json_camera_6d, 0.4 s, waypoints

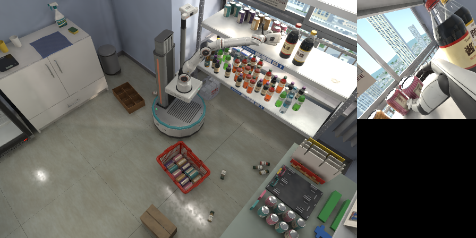R 854 -761 1998, 39 -55 74, 92 29 -27, 58, tips 21 25 177, 34 104 178, 9 106 178, -14 61 80, -31 60 73. Base. Camera 2333, 1 -59 -81
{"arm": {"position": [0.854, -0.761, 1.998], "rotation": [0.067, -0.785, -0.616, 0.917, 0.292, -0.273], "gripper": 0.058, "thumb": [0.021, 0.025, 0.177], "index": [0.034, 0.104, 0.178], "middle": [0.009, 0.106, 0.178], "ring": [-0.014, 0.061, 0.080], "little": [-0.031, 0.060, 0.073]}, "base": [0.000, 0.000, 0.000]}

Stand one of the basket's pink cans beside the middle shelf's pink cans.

{"arm": {"position": [0.882, -0.767, 2.017], "rotation": [0.041, -0.785, -0.618, 0.911, 0.283, -0.299], "gripper": 0.044, "thumb": [0.025, 0.057, 0.170], "index": [0.032, 0.088, 0.174], "middle": [0.008, 0.090, 0.173], "ring": [-0.014, 0.061, 0.079], "little": [-0.031, 0.060, 0.073]}, "base": [0.000, 0.000, 0.001]}
